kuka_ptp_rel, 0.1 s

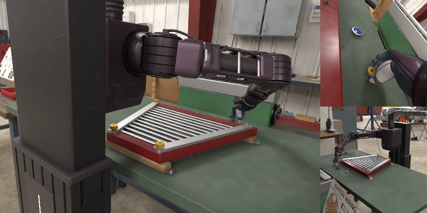R joints 86 46 -109 71 115 -35 -34, 597 -211 15, 0 0 -100, 71 71 0, 23, tips 12 20 104, 19 56 106, 5 57 105, -8 34 55, -18 33 49. Torso joints 652. Base. Camera -367 -475 335, 79 56 -27, 59 -80 7

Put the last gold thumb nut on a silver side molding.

GRIP(15.4)
SET_thumb({thumb_x 0.0, thumb_y 1.8, thumb_z 0.1})
SET_index({index_x 0.0, index_y -2.3, index_z 0.1})
SET_middle({middle_x 0.0, middle_y -1.8, middle_z 0.0})
